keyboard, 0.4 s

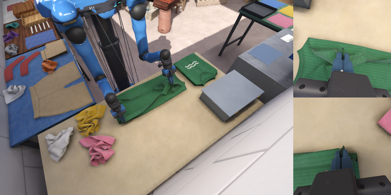R -229 915 370, 17 95 -27, -84 0 -54, 6. L 148 832 646, 25 89 -39, -84 0 -54, 5. Base. Camera 1792, -5 85 52, 100 6 0

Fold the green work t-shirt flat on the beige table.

R> a8 f13 w13 k3 l2 L> a22 f35 w35 k1 l1 z2
